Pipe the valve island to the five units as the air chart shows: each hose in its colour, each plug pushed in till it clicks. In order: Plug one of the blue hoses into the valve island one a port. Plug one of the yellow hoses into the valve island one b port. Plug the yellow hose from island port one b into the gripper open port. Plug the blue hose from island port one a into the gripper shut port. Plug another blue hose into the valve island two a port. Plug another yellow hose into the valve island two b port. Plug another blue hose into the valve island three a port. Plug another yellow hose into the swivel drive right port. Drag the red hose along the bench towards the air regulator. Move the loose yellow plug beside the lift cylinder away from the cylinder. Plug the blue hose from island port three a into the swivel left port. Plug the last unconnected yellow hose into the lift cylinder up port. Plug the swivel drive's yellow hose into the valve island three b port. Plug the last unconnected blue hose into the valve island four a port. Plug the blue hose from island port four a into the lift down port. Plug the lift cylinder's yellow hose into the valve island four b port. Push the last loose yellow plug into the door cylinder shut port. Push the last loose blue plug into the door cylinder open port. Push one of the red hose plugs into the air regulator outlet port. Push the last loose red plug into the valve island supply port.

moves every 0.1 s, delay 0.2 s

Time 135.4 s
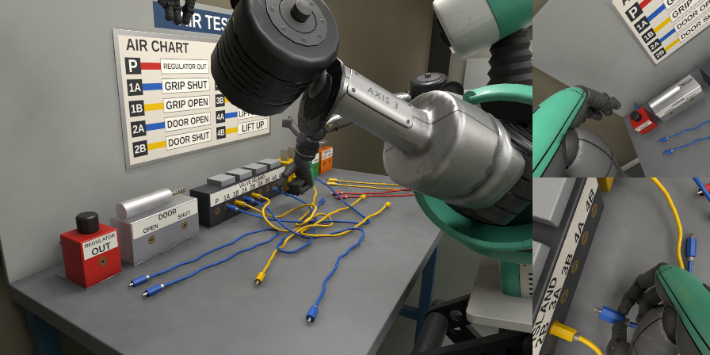C516 R507589522436574481548559565002t518534607i519556610m507545563r490543556l478542551e606516521 L474481411501600499584499445096t515512623i521394624m504394625r487393622l472396602e498496343

Rt503521486i505478483m500500499
Rt503517490i504482487m500501498r499501498l500501499
Rt502513493i503486491
R500500501500500499500t502512493r500500499
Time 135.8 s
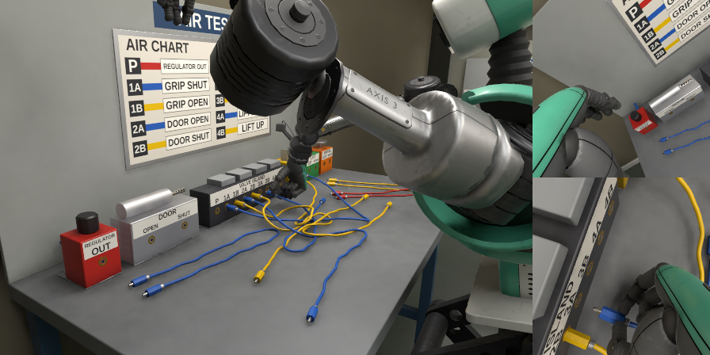C516 R502593525435573479546560565002t517534607i519556610m507545562r490543556l478542550e602518520 L474481411501600499584499445096t515512623i521394624m504394625r487393622l472396602e498496344

R498500503498498497500m500499501r500500501l500499501
R497500505497497495500
R496500505497496495500
R497500503497497496500
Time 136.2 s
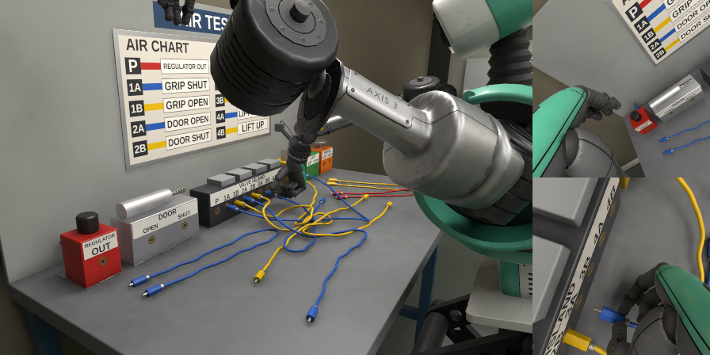C516 R502593526437574477547560565002t517534607i518556610m507545561r490544555l477542550e602518520 L474481411501600499584499445096t515512623i521394624m504394625r487393622l472396602e498496344

R498499502498498498500
hold
hold
hold
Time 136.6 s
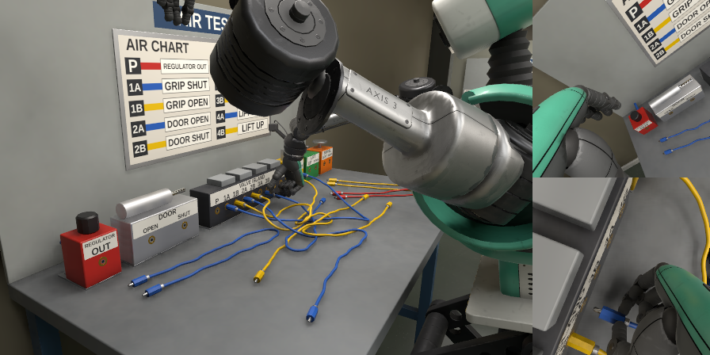C516 R501593527442576472547560565002t517534607i518556610m507545562r490544556l477542551e599519519 L474481411501600499584499445096t515512623i521394624m504394625r487393622l472396602e498496344

R497500502
R493501504
R493501504
R495500503
R497499503
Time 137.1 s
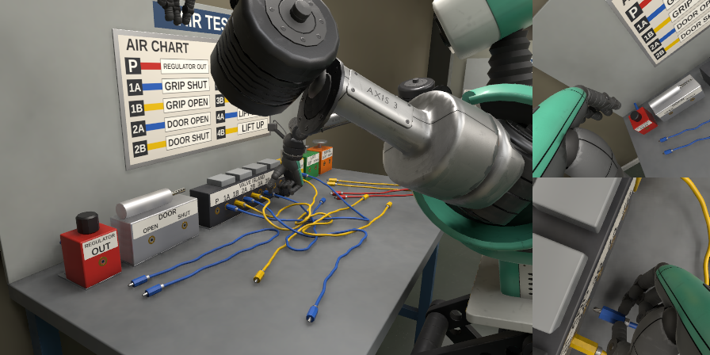C516 R500593528442576472547560565002t517534607i518556610m507545562r490544556l477542551e598519519 L474481411501600499584499445096t515512623i521394624m504394625r487393622l472396602e498496344

R497499502
R498499502t502513493i503485490m500500501l501500500
Rt503516491i504483488
Rt503518489i504481486
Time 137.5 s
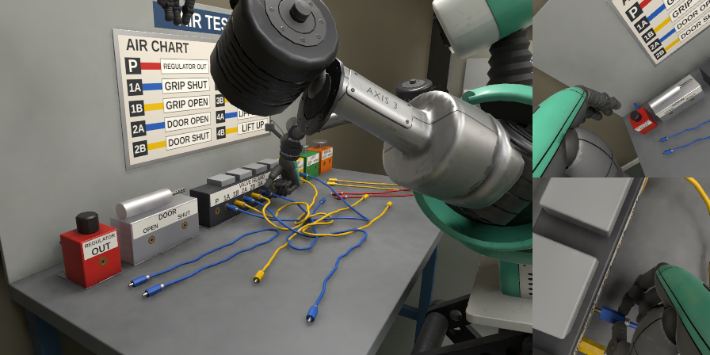C516 R498593529442576472547560565002t517534607i518556610m507545562r490544556l477542551e596520518 L474481411501600499584499445096t515512623i521394624m504394625r487393622l472396602e498496344

Rt504520487i505479484
Rt504523485i506477482
Rt504525483i506475479
hold
